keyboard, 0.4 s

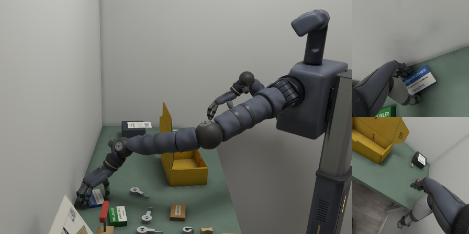R 252 693 1867, 0 100 0, -100 0 -2, 96, tips 15 -12 123, 21 102 125, 4 106 126, -12 106 121, -28 102 103. L -261 812 1296, 0 100 0, 93 0 37, 68, tips 15 -5 125, 21 -89 126, 4 -88 125, -12 -90 122, -27 -89 109. Base. Camera 1678, 1 35 94, 100 -4 0

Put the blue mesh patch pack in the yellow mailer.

L> x12 thumb 0 -6 0 index 0 7 0 middle 0 8 0 ring 0 8 0 little 0 5 1
